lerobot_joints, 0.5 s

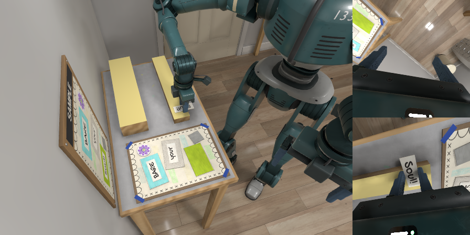R joints 36 67 -64 127 -119 82 -91, 312 -266 42, 0 0 -100, 52 85 0, 31. L joints 104 45 -94 106 -79 92 -119, 440 180 268, 0 0 -100, 0 100 0, 110. Torso joints 428. Base. Camera 752 110 728, -44 -42 -80, -67 74 -2
{"right_j1.pos": 36.5, "right_j2.pos": 67.2, "right_j3.pos": -63.7, "right_j4.pos": 127.4, "right_j5.pos": -119.5, "right_j6.pos": 82.4, "right_j7.pos": -91.2, "right_grip.pos": 28, "left_j1.pos": 104.0, "left_j2.pos": 44.6, "left_j3.pos": -94.5, "left_j4.pos": 105.8, "left_j5.pos": -78.9, "left_j6.pos": 92.5, "left_j7.pos": -118.8, "left_grip.pos": 100, "t1.pos": 428.2, "forward.pos": 0.0, "left.pos": 0.0, "turn_left.pos": 0.0}

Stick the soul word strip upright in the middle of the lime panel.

{"right_j1.pos": 40.0, "right_j2.pos": 61.0, "right_j3.pos": -60.2, "right_j4.pos": 126.9, "right_j5.pos": -116.7, "right_j6.pos": 90.1, "right_j7.pos": -71.1, "right_grip.pos": 20, "left_j1.pos": 104.0, "left_j2.pos": 44.6, "left_j3.pos": -94.5, "left_j4.pos": 105.7, "left_j5.pos": -78.9, "left_j6.pos": 92.5, "left_j7.pos": -118.9, "left_grip.pos": 100, "t1.pos": 428.1, "forward.pos": -0.2, "left.pos": 0.0, "turn_left.pos": 0.0}
